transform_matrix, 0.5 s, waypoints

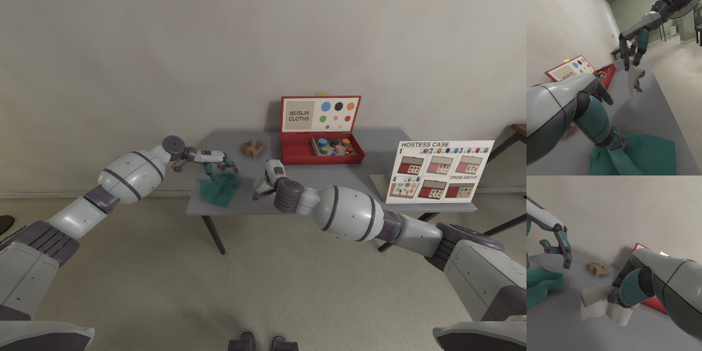R 641 -22 152, 45 16 -88, 89 0 45, 0, tips 21 46 155, 25 67 156, 9 56 78. L 687 176 116, -3 -34 -94, -33 89 -32, 53, tips 22 -8 153, 22 -108 155, 9 -54 93. Base. Head 0 48. Camera 127 0 732, 67 0 -74, 0 -100 0
right matrix: -0.069 0.891 0.448 0.641 0.987 -0.003 0.158 -0.022 0.143 0.453 -0.880 0.152; gripper: 0.000; thumb: 0.021 0.046 0.155; index: 0.025 0.067 0.156; middle: 0.009 0.056 0.078
left matrix: -0.943 -0.333 -0.027 0.687 -0.304 0.889 -0.344 0.176 0.139 -0.316 -0.939 0.116; gripper: 0.053; thumb: 0.022 -0.008 0.153; index: 0.022 -0.108 0.155; middle: 0.009 -0.054 0.093
base: 0.000 0.000 0.000
head: 0.000 0.837

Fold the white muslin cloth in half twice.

right matrix: -0.046 0.929 0.368 0.697 0.991 -0.005 0.136 -0.022 0.128 0.371 -0.920 0.154; thumb: 0.022 0.064 0.149; index: 0.027 0.053 0.151; middle: 0.009 0.055 0.079
left matrix: -0.943 -0.333 -0.026 0.687 -0.304 0.888 -0.344 0.177 0.138 -0.316 -0.939 0.116; gripper: 0.052; thumb: 0.022 -0.007 0.154; index: 0.022 -0.107 0.155
head: 0.002 0.836
